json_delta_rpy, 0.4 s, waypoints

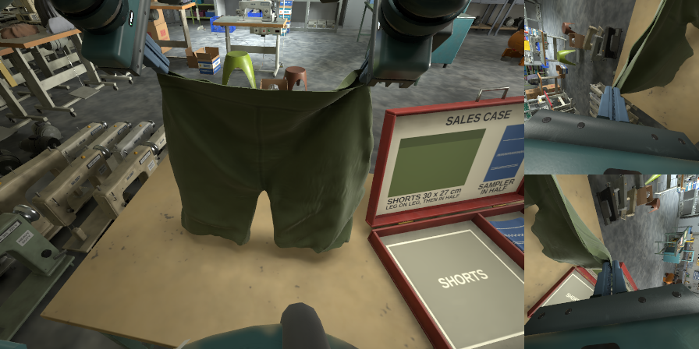R 495 -95 528, 72 -1 -70, 70 0 72, 4. L 497 235 524, 71 -1 -70, -70 1 -71, 2. Base. Head 8 42. Camera 112 12 649, 74 10 -67, 14 -99 0

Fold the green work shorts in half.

{"right": {"position": {"x": 43.1, "y": 4.5, "z": -0.1}, "rotation": {"roll": 0.1, "pitch": -3.0, "yaw": -0.1}, "grip": 0.00}, "left": {"position": {"x": 44.4, "y": 7.3, "z": 0.1}, "rotation": {"roll": -0.1, "pitch": -3.1, "yaw": 0.0}, "grip": 0.00}, "base": {"forward": 0.0, "left": -0.2, "turn_left": 0.0}}
